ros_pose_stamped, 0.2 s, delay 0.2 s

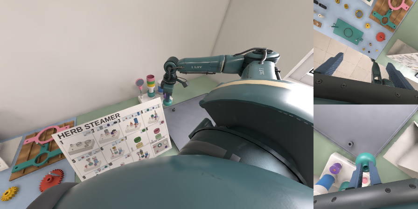R 383 -419 164, 1 1 -100, -54 84 0, 17. L 438 367 446, 0 0 -100, 0 -100 0, 110. Base. Head -43 46. Camera 88 -55 590, 51 -48 -72, -68 -73 0
right_pose: {position: {x: 0.3832, y: -0.4194, z: 0.1641}, orientation: {x: -0.284, y: 0.959, z: 0.002, w: 0.006}}
right_gripper: {position: 0.0169}
left_pose: {position: {x: 0.4377, y: 0.3670, z: 0.4463}, orientation: {x: -1.000, y: -0.001, z: -0.001, w: 0.000}}
left_gripper: {position: 0.1100}
base: {forward: 0.0000, left: 0.0000, turn_left: 0.000}
head: {pan: -0.749, tilt: 0.798}

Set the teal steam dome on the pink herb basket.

right_pose: {position: {x: 0.4526, y: -0.4297, z: 0.2381}, orientation: {x: -0.346, y: 0.938, z: 0.002, w: 0.006}}
right_gripper: {position: 0.0129}
left_pose: {position: {x: 0.4376, y: 0.3672, z: 0.4464}, orientation: {x: -1.000, y: 0.000, z: 0.000, w: 0.000}}
base: {forward: 0.0000, left: 0.0001, turn_left: 0.000}
